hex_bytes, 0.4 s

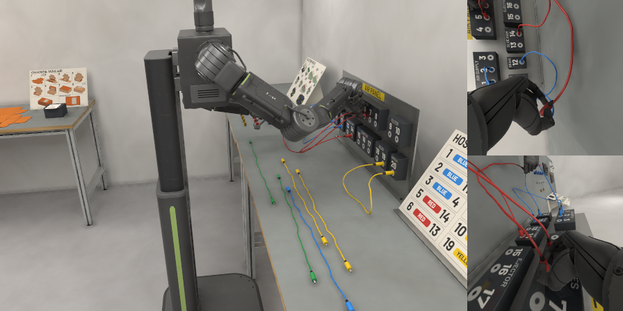R 470 476 1489, 58 81 11, -9 -6 99, 3, tips 15 27 91, 15 48 93, 6 38 53, -8 36 47, -18 35 42. L 232 633 1842, 41 69 59, -85 7 52, 3, tips 14 -27 91, 16 -46 92, 6 -37 53, -8 -36 47, -18 -35 43. Base. Camera 687, -2 38 92, 100 5 0

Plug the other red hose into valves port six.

800800800800800800FFF80080080080080080080080080080080080080080080090787D93B7B67F07B1FFF8097F17FD80680D7F8800800800800800800800800800800800800
